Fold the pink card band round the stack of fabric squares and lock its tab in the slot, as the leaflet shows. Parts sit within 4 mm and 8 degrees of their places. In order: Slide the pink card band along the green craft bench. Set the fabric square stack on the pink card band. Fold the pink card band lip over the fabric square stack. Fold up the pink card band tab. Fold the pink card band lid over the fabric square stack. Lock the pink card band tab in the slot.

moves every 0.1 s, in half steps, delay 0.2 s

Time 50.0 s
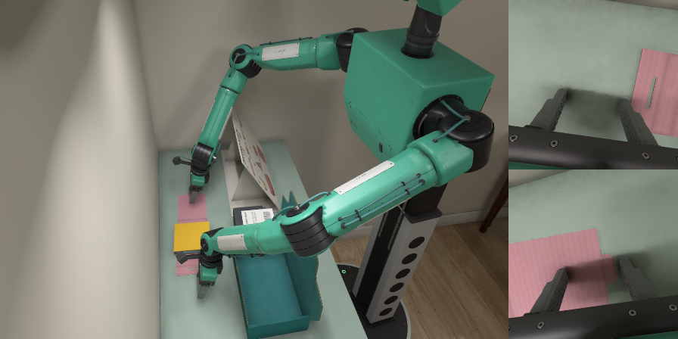C540 R442778534473596497487500599069e495656586 L460777429473596493488504599069e532662392

L502500510
L502498505
L502496505
L502492505
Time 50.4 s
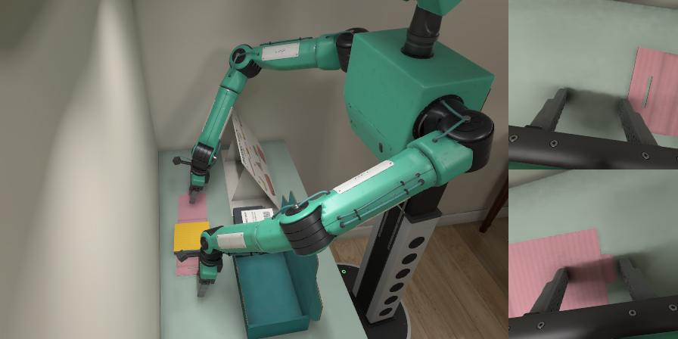C540 R442778534472596496487500599069e495656586 L460777430473596493487504599069e532662392

L502488505
L501486507
L501484507
L500482509
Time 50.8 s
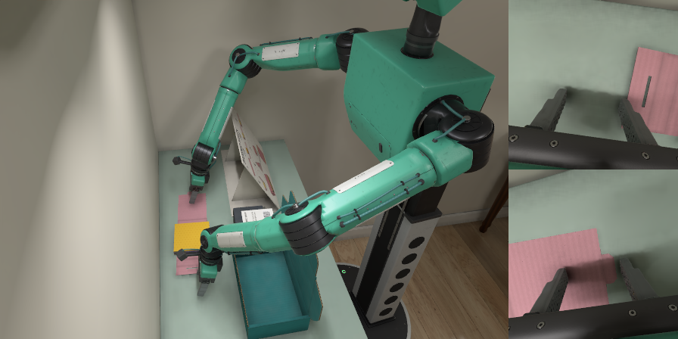C540 R442778534472596497487500599069e495656586 L460775430473596493487504599069e531661392

L501480512
L499482515
L500484518
L499484520
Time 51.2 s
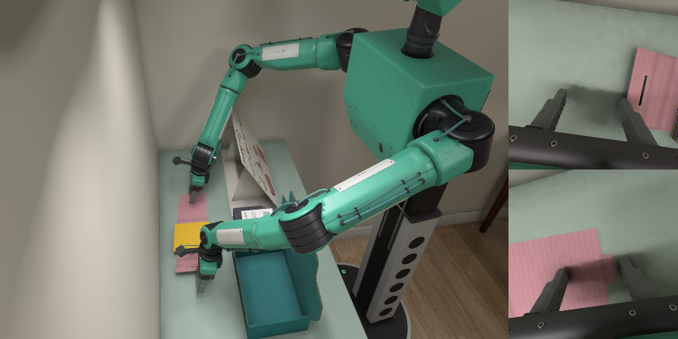C540 R442778534472596497487500599069e495656586 L460772432473596492488504599069e531659391

L499486520
L500488522
L500492522
L498500521
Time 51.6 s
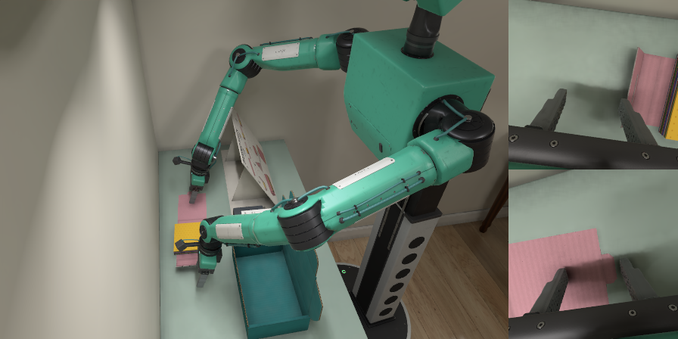C540 R442778534472596497487500599069e495656586 L459769436473596493488504599070e530657392

L498506517
L501512512
L503516508
L503518504
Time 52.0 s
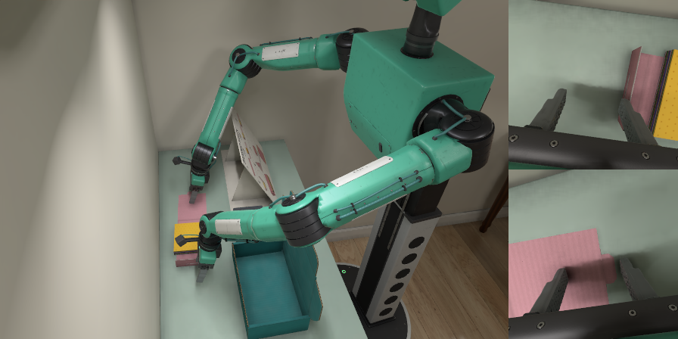C540 R442778534472596496487500599069e495656586 L459771439473596493488504599070e529659395

L502516501
L502514496
L502512496
L504510497
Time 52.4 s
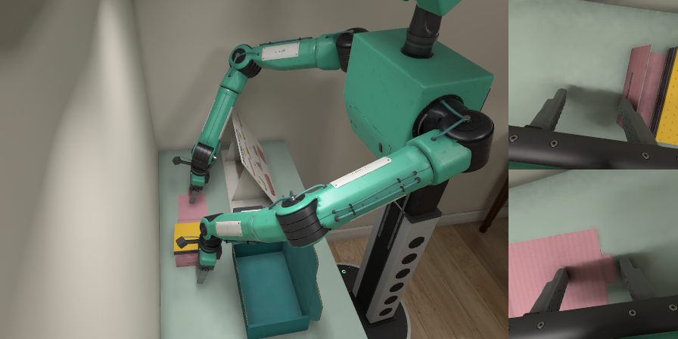C540 R442778534472596496487500599069e495656586 L459774440473596493488503599070e530662397

hold
L503498499
L502492501
L503486504
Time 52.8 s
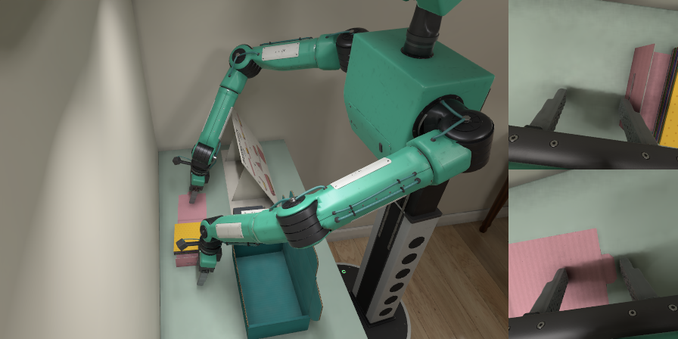C540 R442778534472596496487500599069e495656586 L459775439473596493488503599070e530662398

L502484505
L503484508
L501484512
L500486513
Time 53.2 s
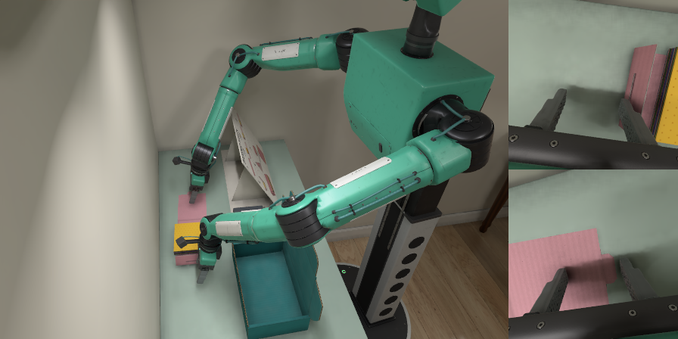C540 R442778534472596496487500599069e495656586 L459772440473596493488504599070e529661397

L500488513
L499490515
L500492518e494496517
L500494518
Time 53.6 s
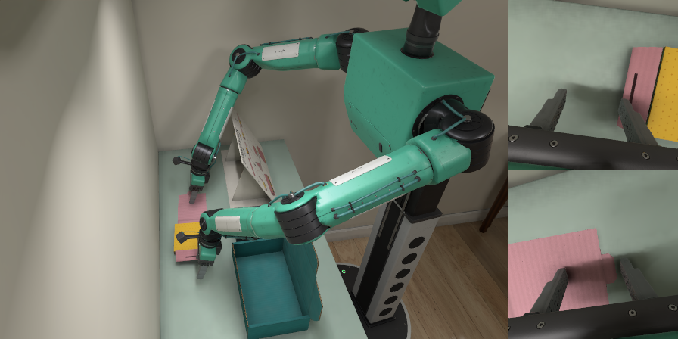C540 R442778534472596496487500599069e495656586 L458770443473596493488504599070e529659398

L500498513
L500502509502500501500
L501504507506502501500
L501508503506500501500
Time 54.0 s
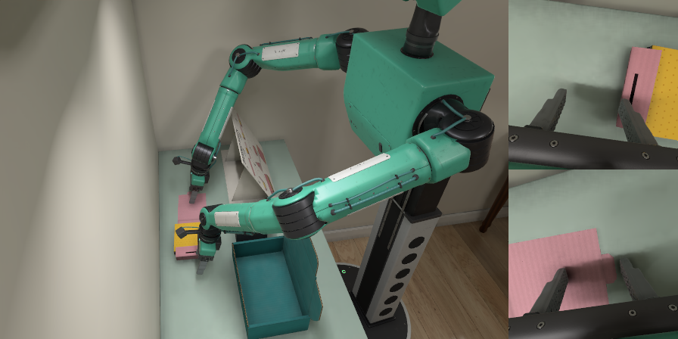C540 R442778534472596496487500599069e495656586 L458770447472596494488502599070e528659400

L503510499506500501500
L502510496
hold
hold
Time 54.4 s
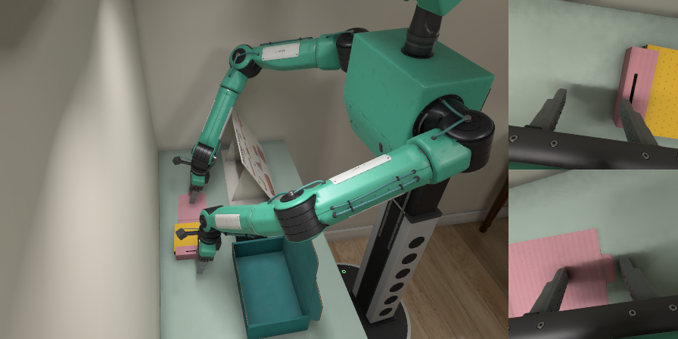C540 R442778534472596497487500599069e495656586 L458770447472596499488498599070e529660399

hold
R502502496498500499500 L504508497
R503500495494498499500 L504510497
R503500490494498499500
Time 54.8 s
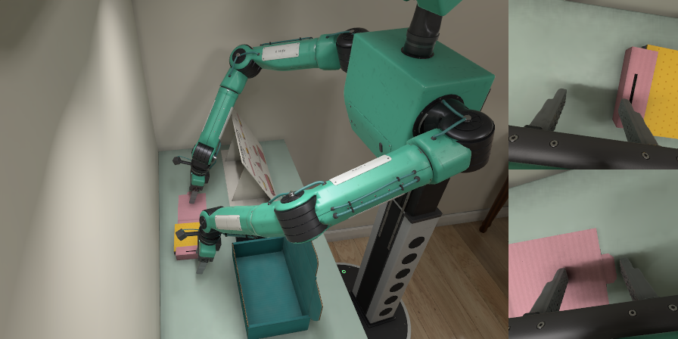C540 R442778534472596496487501599070e495656586 L458770447472596499488498599070e529660399

R504500487
R504500484
R503500486
hold
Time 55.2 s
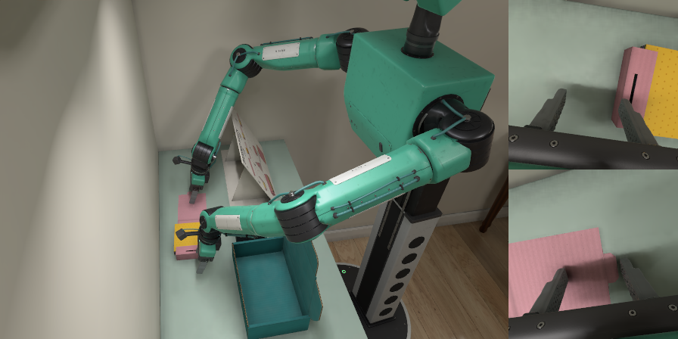C540 R442778534473596494487503599070e495656586 L458770448472596499488497599070e529660399

R502500492500500500500
R502498492502500501500
R502496492506500501500
R504494493508500502500
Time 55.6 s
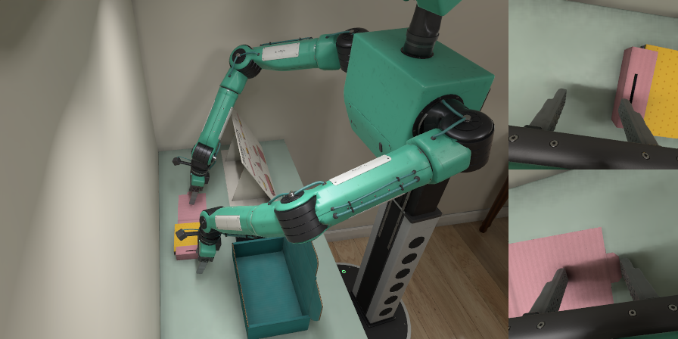C540 R442778533473596495487501599070e495656585 L458770448472596500488497599070e529660399

R504492491510500503500
R504492493511500501500
R501492494511500501500
R501494494
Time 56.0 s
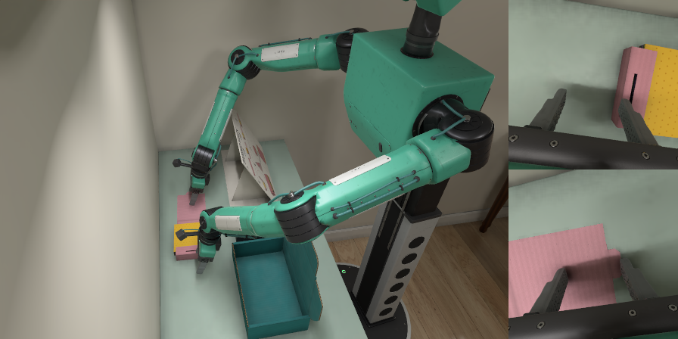C540 R442777531472596502487494599070e494656583 L458770447472596500488497599070e529660399

R504496493504500500500
R504496491500500500500
R504496487494500499500
R503498486489500499500
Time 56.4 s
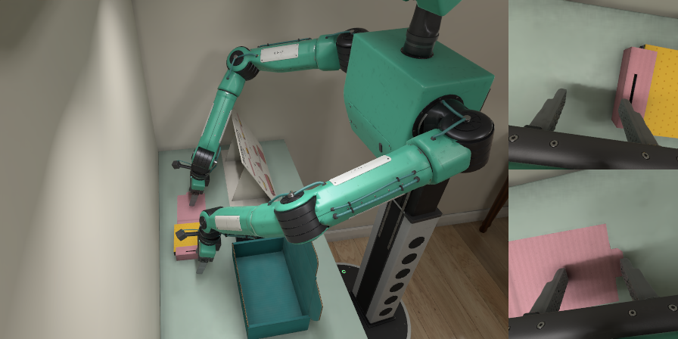C540 R442776530472596504487492599070e493656581 L458770448472596500488497599070e529660399

R503498486487500498500
R502502487485500499500
R503504490487500500500
R503508495489500499500
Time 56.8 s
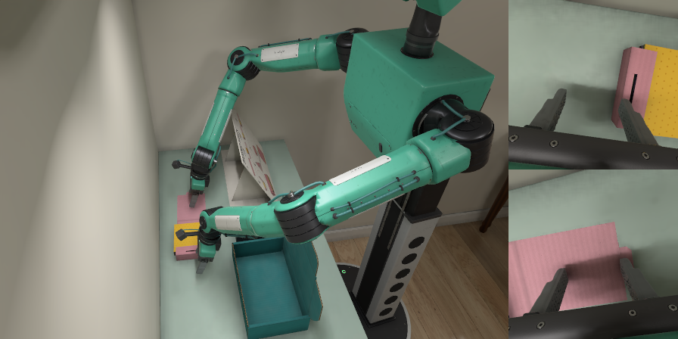C540 R442776527473596496487500599070e494656583 L458770448472596500488497599070e529660399

R503506495
hold
hold
R502494501
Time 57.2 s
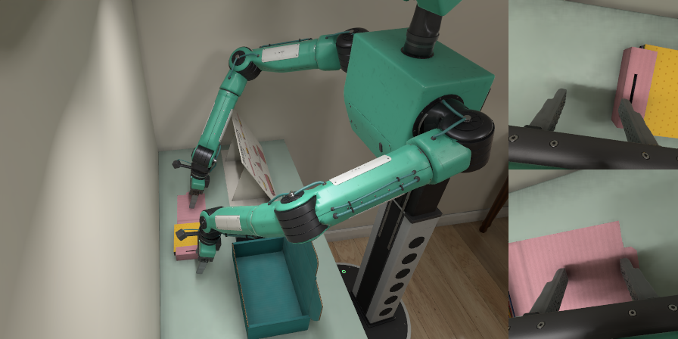C540 R442777527473596492487504599070e495657584 L458770448472596499488497599070e529660399

R501482507e500486509
R497474528502500501500e502478519
R496472549506500501500e505474527
R494480571506500501500e510478534
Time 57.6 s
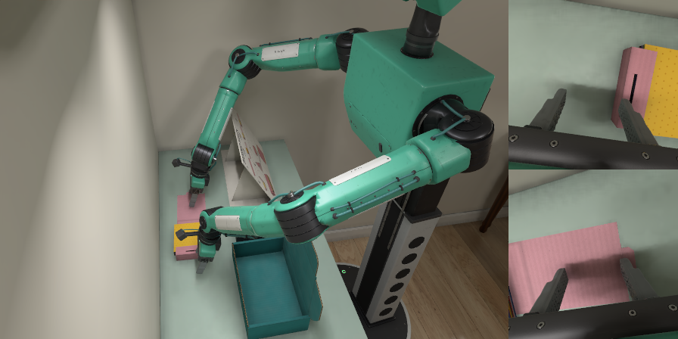C540 R442774531473596493487503599070e495655586 L458770448472596500488497599070e529660399

R492488583506500501500e515482537
R491494581e515488532
R493498568504500500500
R496506543506500501500
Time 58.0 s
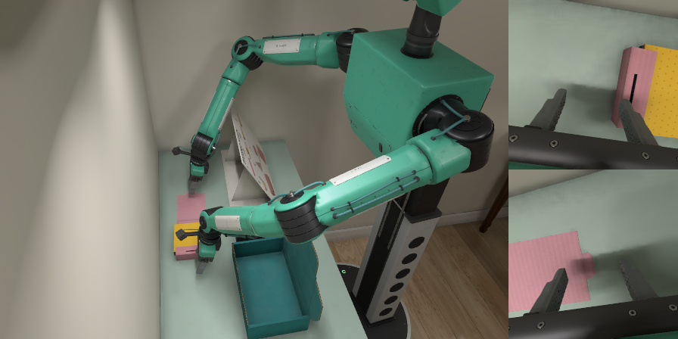C540 R440772546472596496487500599070e498650595 L458770448472596500488497599070e529660399

R500512518
R502518501
R501520494502500501500
R503520490
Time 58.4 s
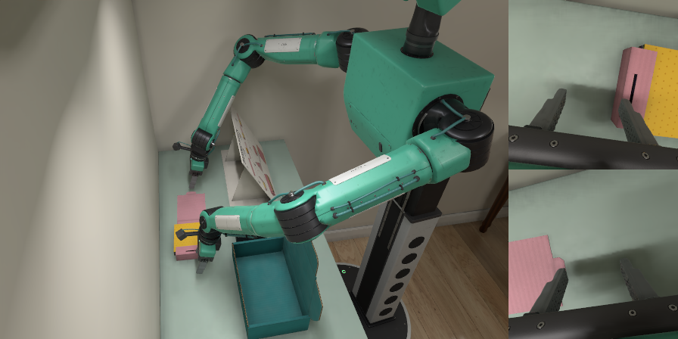C540 R439775552472596499487497599070e499651595 L458770448472596500488497599070e529660399

R503516490
R503508495
hold
hold
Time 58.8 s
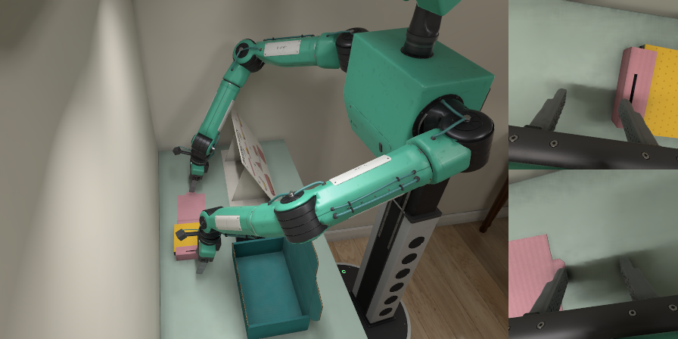C540 R439778550472596499487497599069e498654593 L458770448472596500488497599070e529660399

R499496497 L504510493
R496490496 L504510491
R497488487500498500500
R503490477496498498500
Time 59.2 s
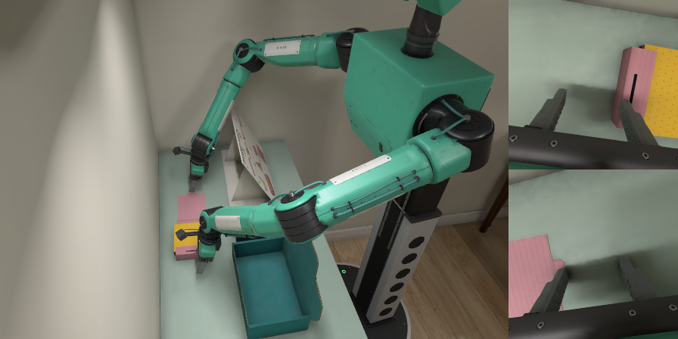C540 R439777550472596499487497599070e498654593 L458770447472596500488497599070e529660399

R508496457494500499500e491502482
R509500442494500499500e486506470
R510502436494500499500
R509502442494500499500
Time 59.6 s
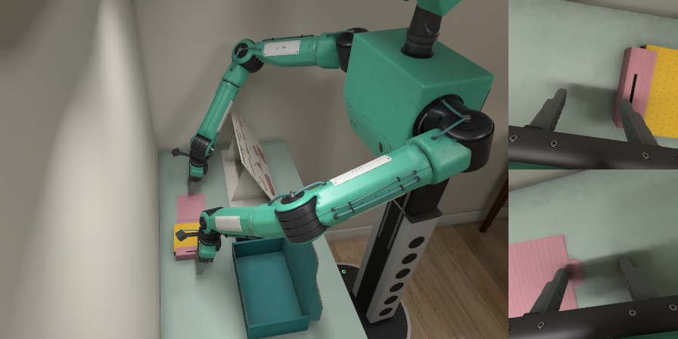C540 R440776542473596495486501599070e497654590 L458770447472596500488497599070e529660398

R509504460
R505504480
R502504492
R502502496
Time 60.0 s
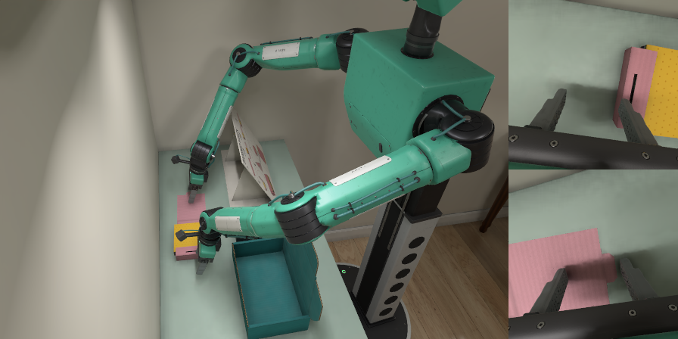C540 R441777533473596493486503599070e495656586 L458770447472596500488497599070e529660398

hold
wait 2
R503500495
R502500492
R503498490
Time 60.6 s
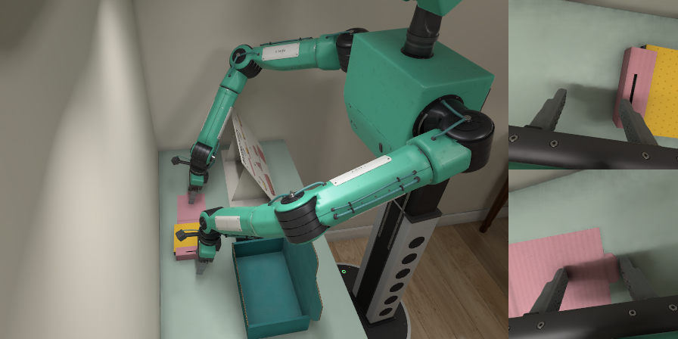C540 R441778533473596493486503599070e495656586 L458770447472596500488497599070e529660398

R504498488500500500500
hold
R503498490502500501500
R502496492504498502500
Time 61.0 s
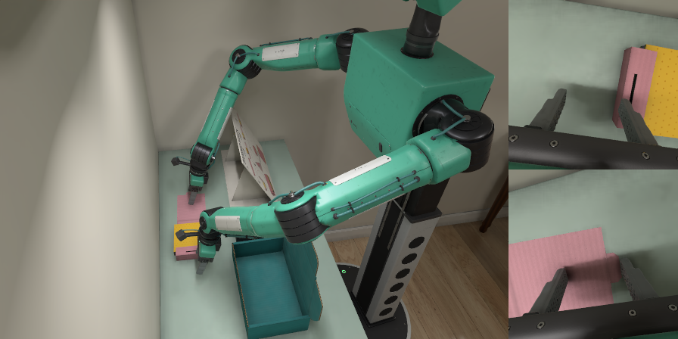C540 R441778532473596494486502599070e495656585 L458770447472596500488497599070e529660398

R502494492504498500500
R503494495506500501500
R504494493510500503500
R502494492510500503500
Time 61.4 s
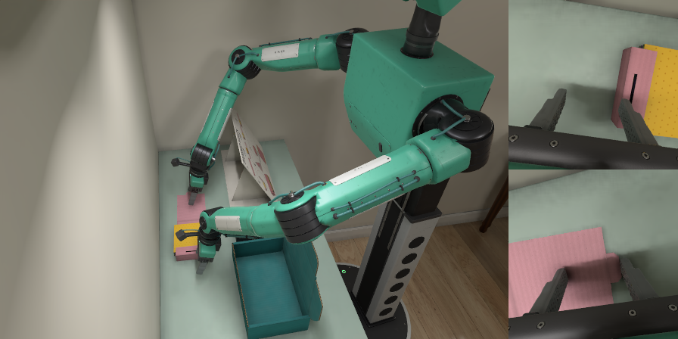C540 R441777532472596498486498599070e494656584 L458770447472596500488497599070e529660398

R501492494511500501500
R503494495509500500500
R504494493506500501500
R505496489500500500500
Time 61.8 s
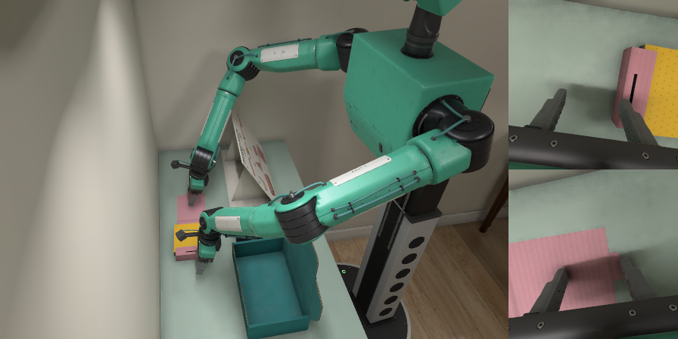C540 R441776530471596505485490598070e493656581 L458770447472596500488497599070e529660398

R504496487494500499500
R504498487489500499500
R503500486486500497500
R502502487486500497500e503500504
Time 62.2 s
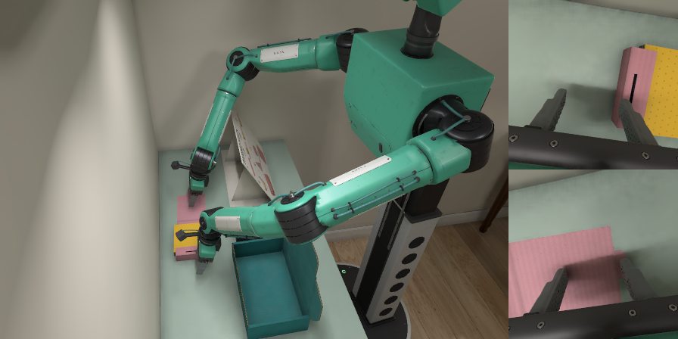C540 R442776528472596500485495599070e493656581 L458770447472596500488497599070e529660398

R503504490486500497500
R502506492489500499500
R502506496493500501500
hold
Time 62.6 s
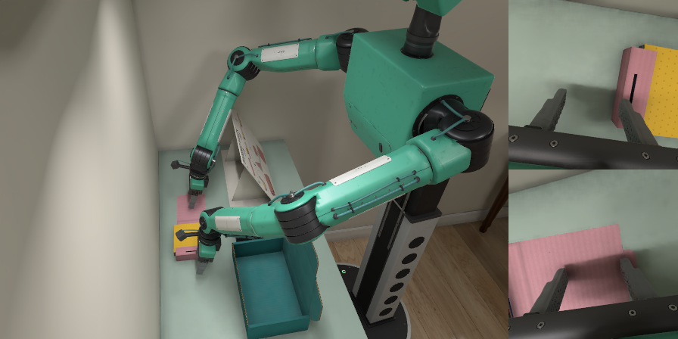C540 R442777526473596492486504599070e494657583 L458770447472596500488497599070e529660398

hold
hold
R503498499500500500504 L505510494
R501494503 L504510491
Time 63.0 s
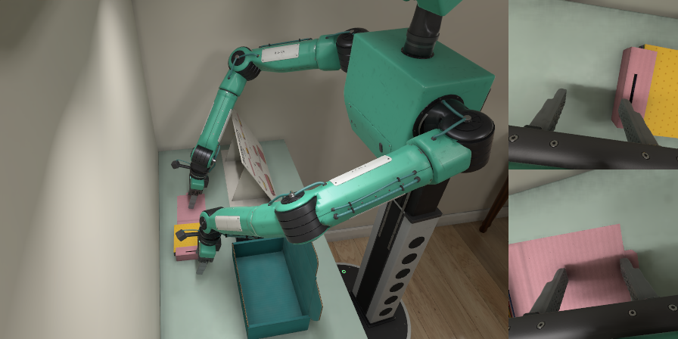C540 R442777526473596491486505599070e494657583 L458770447472596500488497599070e529660399

R498494517503500499500
R497494528
R497500528502500501500
R498504521502500501500
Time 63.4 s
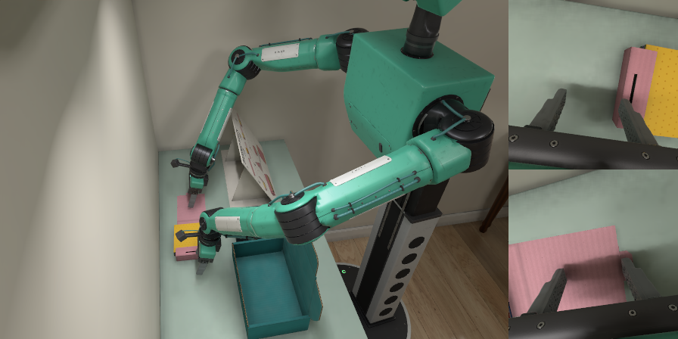C540 R441777530473596492486504599074e495656585 L458770447472596500488497599070e529660398

R501504507
R503504499
R503502495
R503500495502500501500
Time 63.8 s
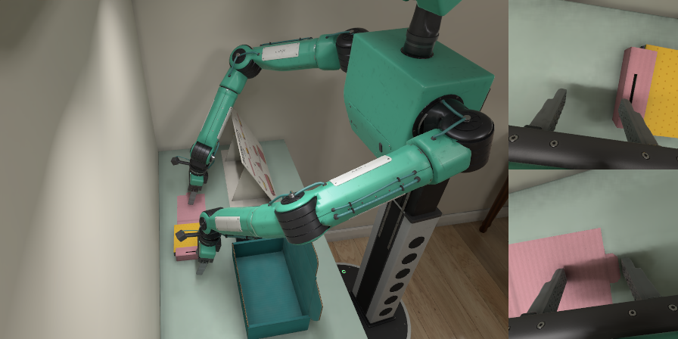C540 R441778532473596493485503599074e495656586 L458770447472596500488497599070e529660398

R503502495
R502502496503500499500
R502504496503500499500
R502506496502500501500
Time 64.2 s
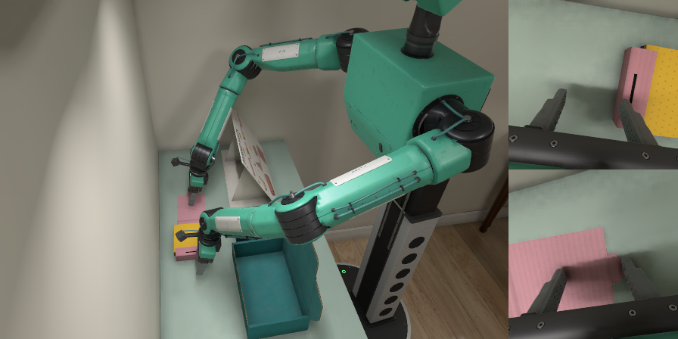C540 R441778532473596495486501599074e495657585 L458770447472596500488497599070e529660398

R502506496502500501500
hold
hold
hold
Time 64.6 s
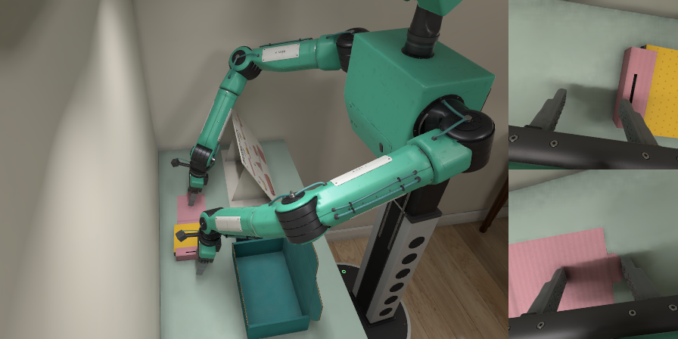C540 R441778532473596496486500599074e495657584 L458770447472596500488497599070e529660398

hold
R504506497497500501500
hold
hold
hold
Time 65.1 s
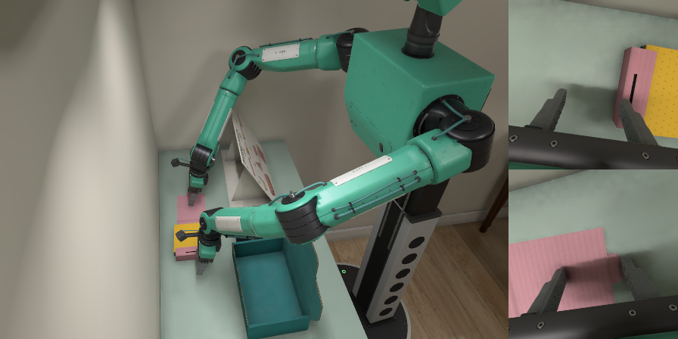C540 R441778532472596495486501599074e495657584 L458770447472596500488497599070e529660398

hold
R502506496501500498500
hold
R502506496500500500500
hold
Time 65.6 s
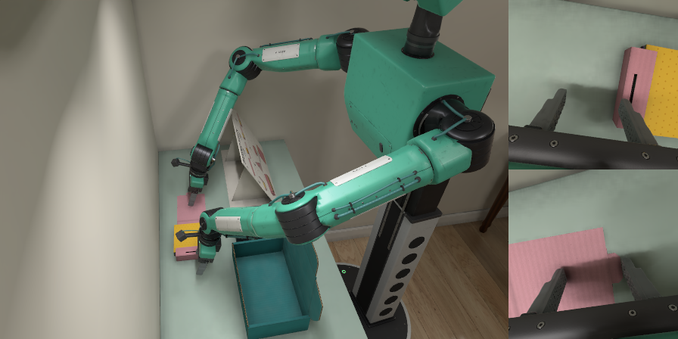C540 R441778532473596496486500599074e495657584 L458770447472596500488497599070e529660398

hold
R504506497500500500494
hold
hold
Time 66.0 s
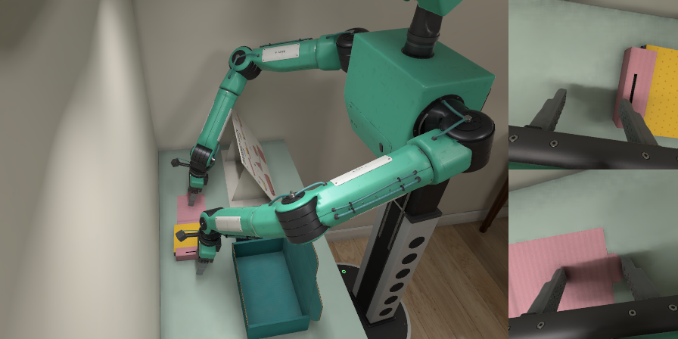C540 R441778532473596496486500599074e495657584 L458770447472596500488497599070e529660398

R502506496502500501500
R503504495504500500500
R503504495506500501500
R503502495508500502500
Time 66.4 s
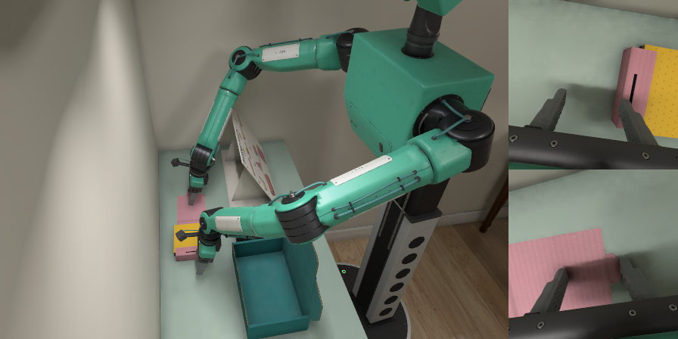C540 R441778532472596496486500599069e495657584 L458770447472596500488497599070e529660398

R503502495508500502500
R503502495508500502500e491500478
R503502495509500500500
hold
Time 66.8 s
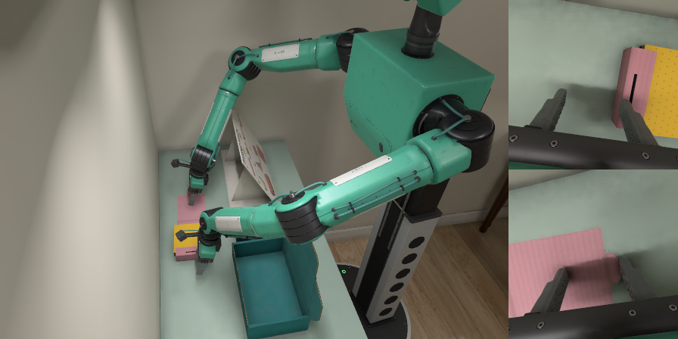C540 R441777532471596501486494599068e494656582 L458770447472596500488497599070e529660398

hold
hold
R503502495
R504498493
R503496490502500501500
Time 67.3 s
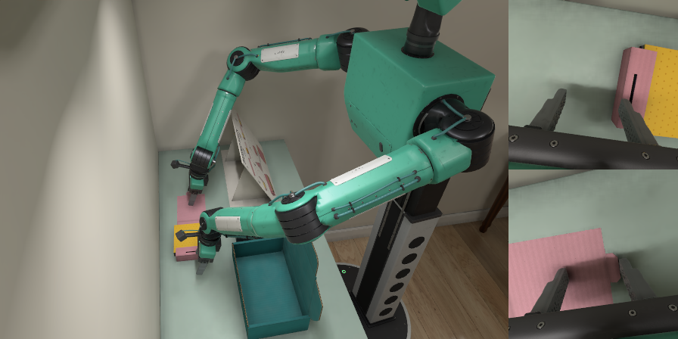C540 R441777532472596504486492599068e493656581 L458770447472596500488497599070e529660398

R504494488504500502500
R504494488504498500500
R504494487
R504494484497500501500
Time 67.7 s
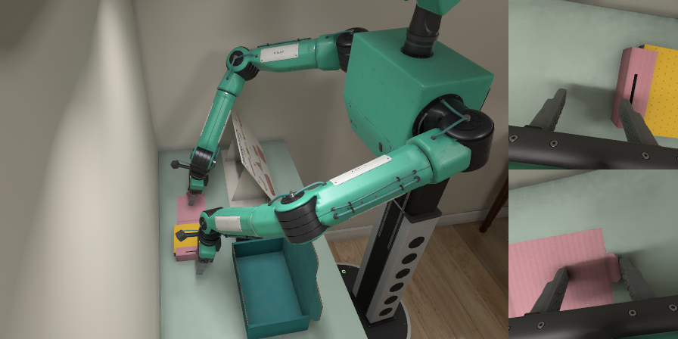C540 R441777531471595506486490598068e492655580 L458770447472596500488497599070e529660398

R504496482491500500500
R504498484487500498500
R505500485486500497500
R504502487486500497500
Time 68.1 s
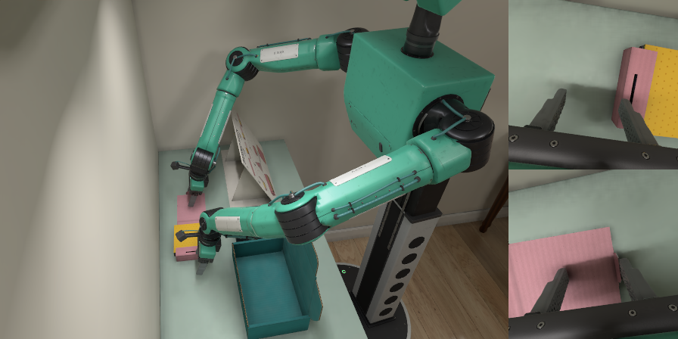C540 R441776528471596503486493599068e493656580 L458770447472596500488497599070e529660398

R504504488486500497500
R502506492489500499500
R502506496493500501500
R501504498
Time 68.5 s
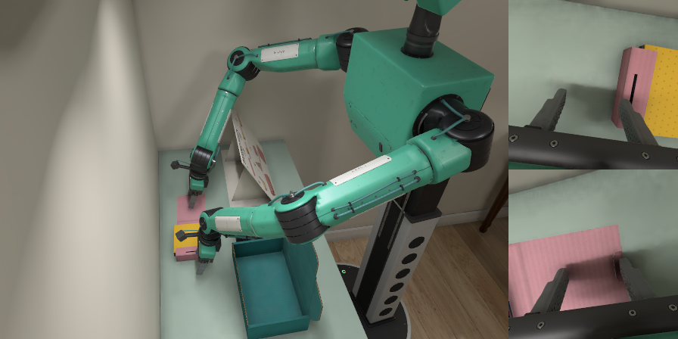C540 R442777526473596493486503599068e494657582 L458770447472596500488497599070e529660398

R501502498
R501494503
R500484509
R497476528503500499500
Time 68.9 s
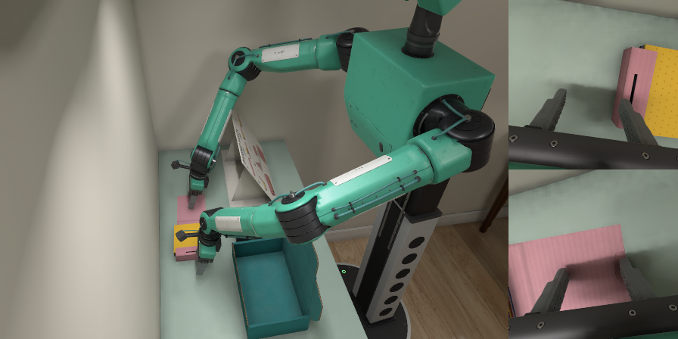C540 R442777526473596491486505599068e494657583 L458770447472596500488497599070e529660398

R496472547506500501500
R492478570508500502500e507476530
R489488580506500501500e511480532
R490496578504500500500e511488528
